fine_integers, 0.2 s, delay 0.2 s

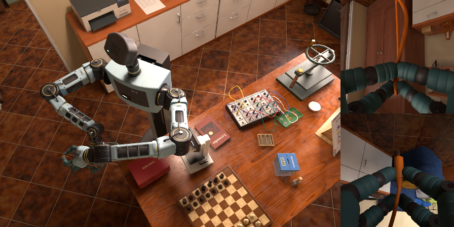R 510 -21 1033, 64 19 -75, -33 94 -5, 5, tips 19 -8 131, 19 13 131, -19 5 130, -19 -5 130. L 559 -23 1301, 28 -82 -50, 95 33 0, 0, tips 19 5 109, 19 -6 108, -19 -7 129, -19 6 129. Base. Camera 664 599 2265, -44 -30 -85, -47 88 -6
50988,-2088,103301,-4324,23791,957,470,1869,-816,13054,1857,1273,13065,-1857,533,12965,-1857,-538,12971,55867,-2317,130106,12656,17770,-7367,0,1857,507,10870,1857,-573,10779,-1857,-684,12921,-1857,625,12929,0,0,0

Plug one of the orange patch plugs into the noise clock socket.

45138,-4239,105443,-4331,23824,929,0,1868,569,12416,1857,-970,11919,-1857,-1465,11865,-1857,1463,11823,57027,-4151,130166,12628,17768,-7349,0,1857,-781,9747,1857,1245,8883,-1857,-319,12768,-1857,289,12796,0,0,0
